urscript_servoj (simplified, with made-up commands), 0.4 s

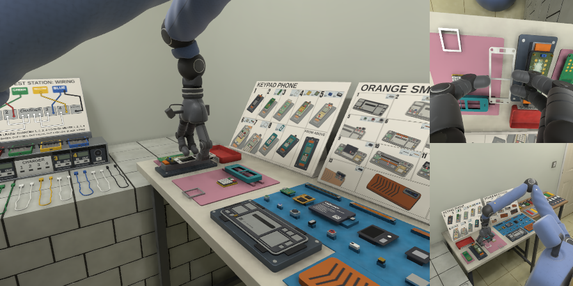R joints 122 26 -112 115 -69 22 98, 670 -41 61, 1 3 -100, 17 98 3, 37, tips 0 -32 159, 15 28 160, -15 28 161. Torso joints 460. Base. Camera 209 -685 303, 62 74 -25, 76 -65 -3
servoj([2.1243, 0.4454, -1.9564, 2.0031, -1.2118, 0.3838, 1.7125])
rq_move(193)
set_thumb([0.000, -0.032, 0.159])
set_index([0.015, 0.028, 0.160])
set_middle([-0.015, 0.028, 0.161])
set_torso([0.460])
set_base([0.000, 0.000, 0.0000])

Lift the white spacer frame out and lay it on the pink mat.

servoj([2.1648, 0.6065, -2.0017, 2.1052, -1.2375, 0.3708, 1.6366])
rq_move(218)
set_thumb([0.000, -0.024, 0.156])
set_index([0.015, 0.022, 0.158])
set_middle([-0.015, 0.022, 0.158])
